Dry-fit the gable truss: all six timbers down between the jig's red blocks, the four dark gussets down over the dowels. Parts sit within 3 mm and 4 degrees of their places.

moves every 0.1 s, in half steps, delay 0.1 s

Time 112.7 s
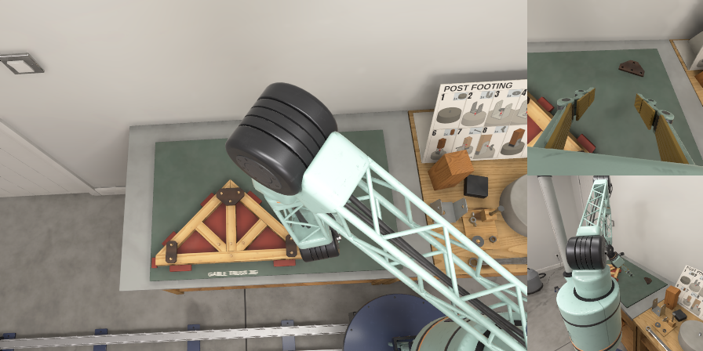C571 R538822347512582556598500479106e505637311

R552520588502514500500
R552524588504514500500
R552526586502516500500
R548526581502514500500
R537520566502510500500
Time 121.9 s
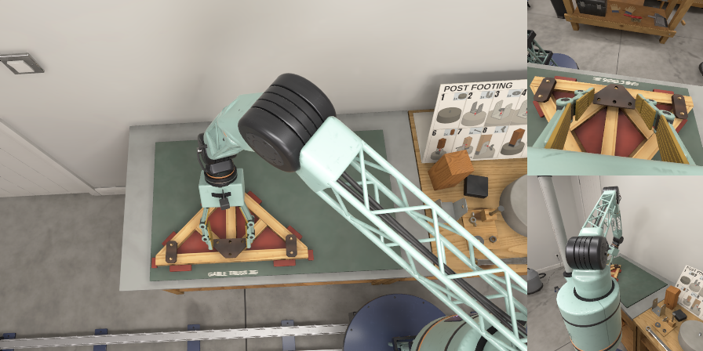C571 R466828311502581442400500496103e508656326

hold
R500506500500496500500
R500514498500494498500
R500518498
R500518500
R500516500
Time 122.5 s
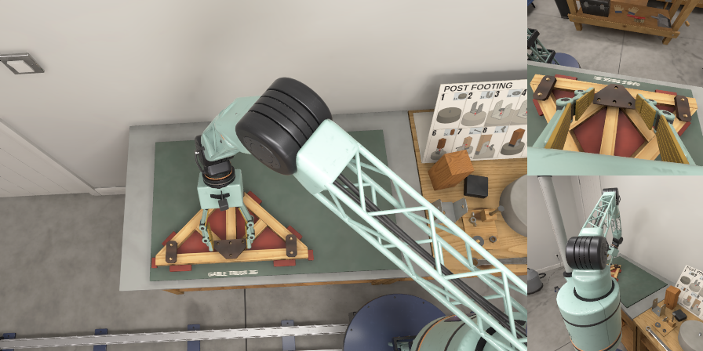C571 R465831311505581441400501493103e506658325

R500516500
R500510500
hold
hold
R500502500500500500517
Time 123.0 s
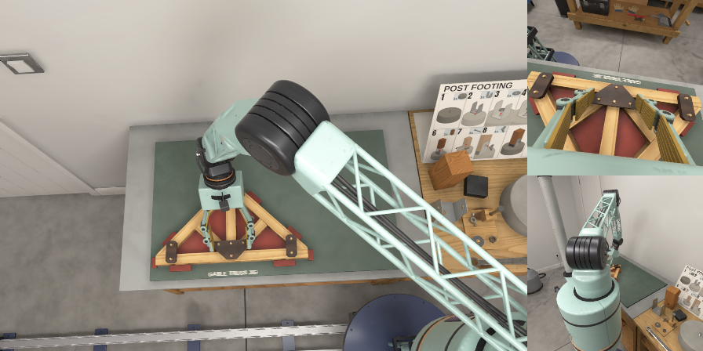C571 R465833311504581441400500494103e506661326

hold
hold
hold
hold
hold
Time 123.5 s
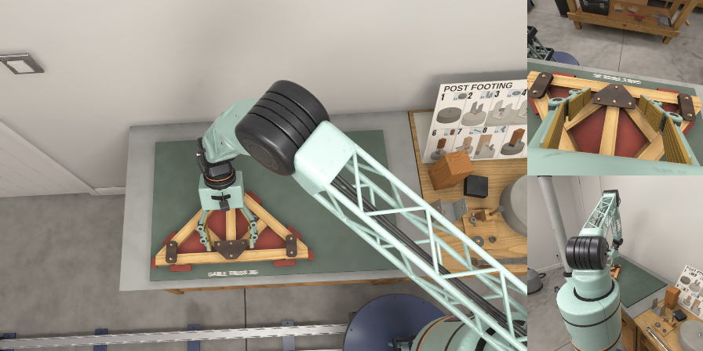C571 R465834311504581441400500494120e506661326

R501472508
R499442516
R498412526
R496400528
R496392532
